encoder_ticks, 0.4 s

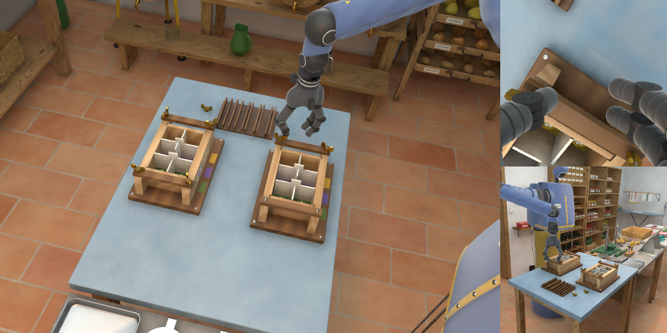R joints 109 60 -122 112 -72 3 -86, 675 -429 108, 0 0 -100, -69 -72 -1, 47, tips 0 -36 177, 15 33 178, -15 34 178. Torso joints 773. Base. Camera 414 602 1108, 24 -62 -75, -89 -45 9
3285,2726,661,3321,1230,2077,1067,47,0,-36,177,15,33,178,-15,34,178,773,0,0,2048

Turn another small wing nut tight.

3271,2684,670,3313,1238,2084,1002,45,0,-35,176,15,33,178,-15,34,178,775,0,0,2048
